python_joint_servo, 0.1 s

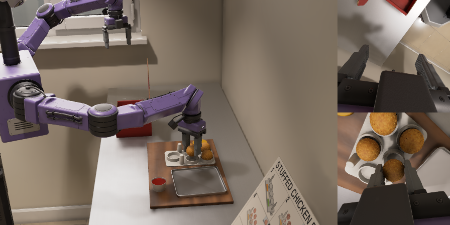R joints 85 51 95 67 -58 -109 24, 604 -396 62, 0 0 -100, 44 -90 0, 40. L joints 132 38 71 81 -13 -129 1, 521 210 327, 0 0 -100, -100 -7 0, 94. Torso joints 735. Base. Camera -20 -1754 880, 34 85 -41, 92 -38 -3
right.servo_j([1.487, 0.898, 1.651, 1.165, -1.017, -1.897, 0.412])
right.gripper.move(0.040)
left.servo_j([2.299, 0.664, 1.238, 1.413, -0.232, -2.250, 0.025])
left.gripper.move(0.094)
torso.move(0.735)
base.move(0.000, 0.000, 0.000)

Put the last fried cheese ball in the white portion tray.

right.servo_j([1.458, 0.895, 1.639, 1.158, -1.048, -1.841, 0.382])
right.gripper.move(0.038)
